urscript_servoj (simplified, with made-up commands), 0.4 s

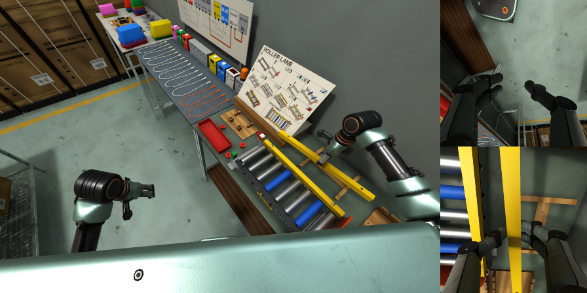R joints 1 52 102 52 -99 62, 421 -465 127, 0 0 -100, 60 -80 0, 15, tips 0 -16 144, 12 16 146, -12 16 146. L joints -19 19 140 17 -107 -66, 331 269 130, 21 0 -98, -15 99 -3, 36, tips 0 27 145, 12 -26 146, -12 -26 147. Torso joints 891. Base. Camera 124 -7 731, 55 -4 -83, -8 -100 0
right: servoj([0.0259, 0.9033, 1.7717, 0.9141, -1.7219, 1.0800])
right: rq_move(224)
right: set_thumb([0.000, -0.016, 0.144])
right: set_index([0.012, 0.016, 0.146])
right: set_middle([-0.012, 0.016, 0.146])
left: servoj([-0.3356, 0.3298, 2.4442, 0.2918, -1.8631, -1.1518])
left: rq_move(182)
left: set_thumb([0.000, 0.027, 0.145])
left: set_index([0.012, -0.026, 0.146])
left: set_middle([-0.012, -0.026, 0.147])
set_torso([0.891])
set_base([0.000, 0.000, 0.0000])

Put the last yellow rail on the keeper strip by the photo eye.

right: servoj([0.0224, 0.9029, 1.7960, 0.9107, -1.7328, 1.0981])
right: rq_move(254)
right: set_thumb([0.000, 0.014, 0.126])
right: set_index([0.012, -0.009, 0.134])
right: set_middle([-0.012, -0.011, 0.133])
left: servoj([-0.3487, 0.3883, 2.4430, 0.3419, -1.8329, -1.1069])
set_base([-0.003, 0.020, -0.0155])
